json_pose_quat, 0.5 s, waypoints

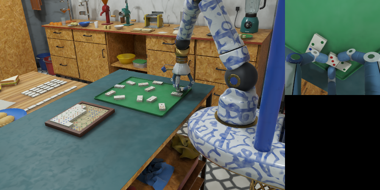R 387 -198 14, -2 9 -100, 11 -99 -9, 26, tips 0 -19 131, 20 9 132, -20 10 132. Base. Camera -110 892 546, 51 -75 -42, -84 -54 -5
{"arm": {"position": [0.387, -0.198, 0.014], "rotation": [0.045, -0.997, -0.055, 0.007], "gripper": 0.026, "thumb": [0.000, -0.019, 0.131], "index": [0.020, 0.009, 0.132], "middle": [-0.020, 0.010, 0.132]}, "base": [0.000, 0.000, 0.000]}

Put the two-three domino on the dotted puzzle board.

{"arm": {"position": [0.412, -0.144, 0.045], "rotation": [0.046, -0.998, -0.050, 0.001], "gripper": 0.012, "thumb": [0.000, -0.020, 0.131], "index": [0.015, 0.009, 0.130], "middle": [-0.016, 0.009, 0.130]}}
